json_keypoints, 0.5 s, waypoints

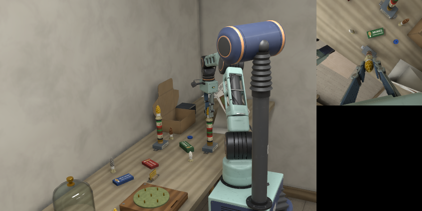R 345 -500 218, 1 1 -100, 79 -62 0, 27. Base. Camera -340 1251 891, 47 -83 -31, -88 -47 -7
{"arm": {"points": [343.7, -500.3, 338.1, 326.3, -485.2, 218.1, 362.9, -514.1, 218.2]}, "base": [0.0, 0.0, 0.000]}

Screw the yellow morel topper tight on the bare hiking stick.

{"arm": {"points": [343.5, -499.6, 337.0, 341.9, -480.1, 217.1, 346.1, -517.7, 216.9]}, "base": [0.0, -0.1, 0.000]}
